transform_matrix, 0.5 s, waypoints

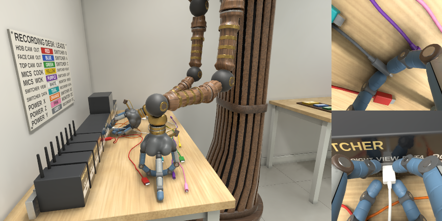R 691 3 43, 90 0 -43, -31 -67 -67, 33, tips 0 -26 178, 27 0 179, 0 27 179, -26 1 178. L 470 492 0, 0 0 -100, -100 9 0, 9, tips 0 14 162, 146 0 158, 0 -15 162, -142 0 161. Base. Camera 536 1170 436, -14 -96 -25, -99 15 -3
right matrix: 0.288 -0.315 0.904 0.691 -0.741 -0.671 0.003 0.003 0.606 -0.671 -0.427 0.043; gripper: 0.033; thumb: 0.000 -0.026 0.178; index: 0.027 0.000 0.179; middle: 0.000 0.027 0.179; ring: -0.026 0.001 0.178
left matrix: -0.094 -0.996 0.005 0.470 -0.996 0.094 0.003 0.492 -0.004 -0.004 -1.000 0.000; gripper: 0.009; thumb: 0.000 0.014 0.162; index: 0.146 0.000 0.158; middle: 0.000 -0.015 0.162; ring: -0.142 0.000 0.161
base: 0.000 0.000 0.000

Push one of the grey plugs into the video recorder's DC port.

right matrix: 0.288 -0.315 0.904 0.680 -0.741 -0.671 0.003 0.003 0.606 -0.671 -0.427 0.050; gripper: 0.034; thumb: 0.000 -0.027 0.179; index: 0.026 0.000 0.179
left matrix: -0.094 -0.996 0.004 0.470 -0.996 0.094 0.003 0.492 -0.003 -0.004 -1.000 -0.001; gripper: 0.000; thumb: 0.000 0.012 0.160; index: 0.130 0.000 0.171; middle: 0.000 -0.010 0.158; ring: -0.131 0.000 0.170
